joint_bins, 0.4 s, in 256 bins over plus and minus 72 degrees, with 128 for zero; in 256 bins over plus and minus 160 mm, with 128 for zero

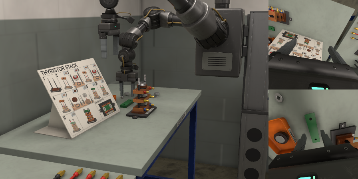R joints 99 10 -122 92 -60 8 82, 533 -113 60, 0 0 -100, -100 2 0, 50. L joints 143 39 -130 118 -70 34 161, 449 311 328, 0 0 -100, 0 100 0, 110. Torso joints 749. Base. Camera -77 1574 487, 31 -92 -22, -95 -32 0

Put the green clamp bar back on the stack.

127 128 128 127 128 127 127 115 128 128 128 128 128 128 128 255 128 128 128 128
